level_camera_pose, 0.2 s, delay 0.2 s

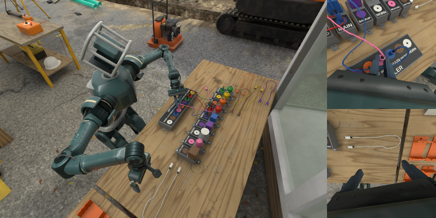R -121 752 296, 0 100 0, -31 0 -95, 110. L 67 898 848, 15 78 -61, -97 -1 -24, 13. Base. Camera 988, -3 74 67, 100 4 0
R470688324500600500469500405110 L517724462515578439403499476013 B500500500

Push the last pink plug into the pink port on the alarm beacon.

L517721462515578439403500476000
